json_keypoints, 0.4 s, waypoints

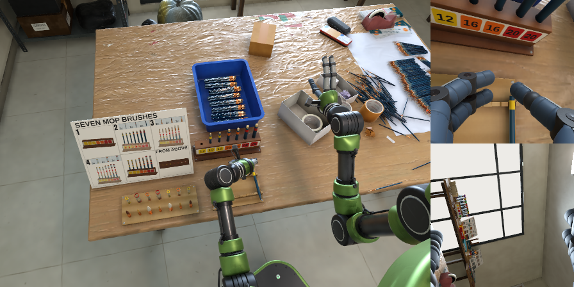R 598 -462 1159, 88 -41 26, -23 11 97, 126, tips 0 -75 146, 12 74 147, -12 74 147. L 563 -136 874, 40 -48 -78, -45 -84 29, 17, tips 0 17 145, 12 -17 147, -12 -17 147. Base. Camera 195 296 1912, 41 -32 -85, -57 -82 3
{"right": {"points": [492.8, -413.2, 1128.5, 615.1, -470.0, 1088.9, 580.8, -454.0, 1230.0], "thumb": [0.0, -74.9, 145.6], "index": [11.5, 73.7, 146.7], "middle": [-11.5, 73.7, 146.7]}, "left": {"points": [515.3, -78.3, 967.5, 554.6, -151.5, 879.0, 571.3, -120.3, 868.3], "thumb": [0.0, 17.3, 145.4], "index": [11.5, -16.6, 146.5], "middle": [-11.5, -16.9, 147.0]}, "base": [0.0, 0.0, 0.000]}

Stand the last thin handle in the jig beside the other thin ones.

{"right": {"points": [492.9, -413.4, 1128.2, 615.2, -470.3, 1088.8, 580.8, -454.1, 1229.9], "thumb": [0.0, -74.8, 145.6], "index": [11.5, 73.6, 146.8], "middle": [-11.5, 73.6, 146.8]}, "left": {"points": [533.5, -88.2, 942.6, 510.5, -155.7, 844.3, 524.6, -125.7, 827.5], "thumb": [0.0, 17.4, 145.4], "index": [11.5, -16.7, 146.5], "middle": [-11.5, -16.4, 147.0]}, "base": [-0.1, 0.1, 0.000]}
